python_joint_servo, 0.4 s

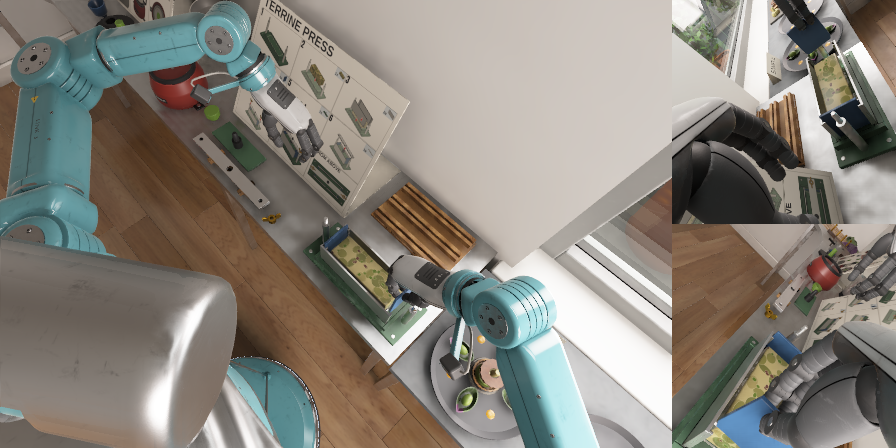R joints 86 44 -62 114 101 -73 -23, 446 -90 162, 1 4 -100, 1 100 4, 0, tips 15 40 124, 24 54 125, 7 54 125. L joints 109 65 -82 107 115 -70 -29, 485 236 202, 0 0 -100, -33 94 0, 40, tips 15 -19 124, 24 -74 125, 7 -74 125. Torso joints 214. Base. Camera 233 -136 788, 31 31 -90, 73 -68 2
right.servo_j([1.504, 0.767, -1.079, 1.982, 1.757, -1.276, -0.401])
right.gripper.move(0.000)
right.move_thumb(0.015, 0.040, 0.124)
right.move_index(0.024, 0.054, 0.125)
right.move_middle(0.007, 0.054, 0.125)
left.servo_j([1.901, 1.139, -1.435, 1.867, 2.000, -1.218, -0.509])
left.gripper.move(0.040)
left.move_thumb(0.015, -0.019, 0.124)
left.move_index(0.024, -0.074, 0.125)
left.move_middle(0.007, -0.074, 0.125)
torso.move(0.214)
base.move(0.000, 0.000, 0.000)

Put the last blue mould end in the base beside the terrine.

right.servo_j([1.465, 0.797, -1.071, 2.035, 1.706, -1.219, -0.446])
right.move_thumb(0.017, 0.052, 0.120)
right.move_index(0.022, 0.047, 0.123)
right.move_middle(0.006, 0.049, 0.123)
left.move_index(0.024, -0.075, 0.125)
